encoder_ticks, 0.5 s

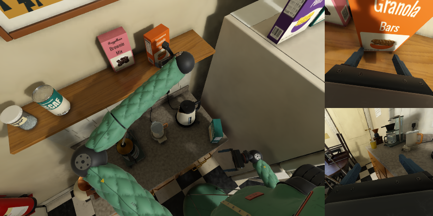R joints -42 3 12 138 -87 72 -81, 326 -144 169, 41 91 -7, 91 -41 0, 110. L joints 107 24 -86 101 -124 85 77, 864 -45 678, 79 0 -62, 0 -100 0, 82. Torso joints 946. Camera 332 232 1292, 43 -19 -88, -50 -86 -6
1574,2084,2180,3621,1062,2866,1122,110,3264,2324,1066,3194,642,3020,2922,82,946

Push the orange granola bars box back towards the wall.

1573,2084,2181,3623,1062,2866,1123,110,3255,2296,1055,3083,636,2959,2860,82,945
